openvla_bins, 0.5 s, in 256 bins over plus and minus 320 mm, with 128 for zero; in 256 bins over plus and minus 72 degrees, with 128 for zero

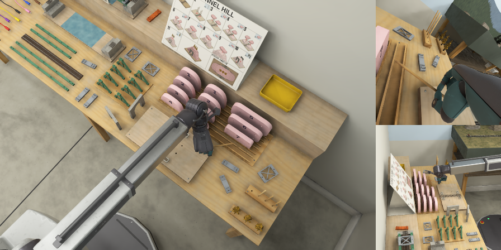R 78 103 1408, -1 36 93, 27 90 -34, 0, tips 18 39 104, 20 53 103, 7 32 70, -8 28 65, -17 30 58. Base. Camera 1386, 0 -36 -93

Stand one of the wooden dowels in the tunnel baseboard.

128 124 118 127 127 126 1 128 128 128 128 128 128 128 128 128 128 128 128 128 128 128 128 128 128
